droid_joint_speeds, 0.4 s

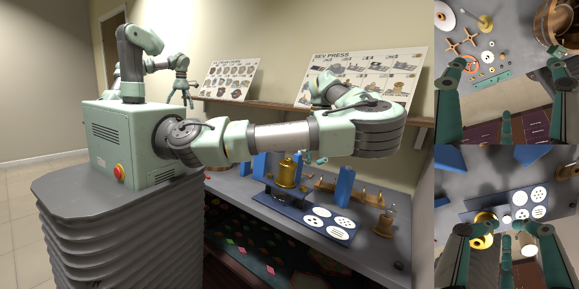R joints 129 73 -109 107 -124 132 -53, 391 -438 987, 0 -2 -100, -78 -62 1, 26, tips 0 -23 145, 17 10 144, -17 10 144. L joints 133 42 -114 80 -105 127 -100, 501 308 1095, 0 0 -100, 0 -100 0, 142, tips 0 82 147, 71 -41 147, -71 -41 147. Torso joints 248. Base. Camera -304 -548 1213, 77 57 -28, 60 -80 4

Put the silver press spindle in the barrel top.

[0.04, 0.05, -0.32, -0.67, -0.17, -0.21, -1.63, 0.74, 0.000, 0.000, 0.000, 0.000, 0.000, 0.000, 0.000, 0.000, 0.000, 0.00, 0.00, 0.00, 0.00, 0.00, 0.00, 0.00, 0.00, 0.000, 0.000, 0.000, 0.000, 0.000, 0.000, 0.000, 0.000, 0.000, 0.000, 0.000, 0.000, 0.000]
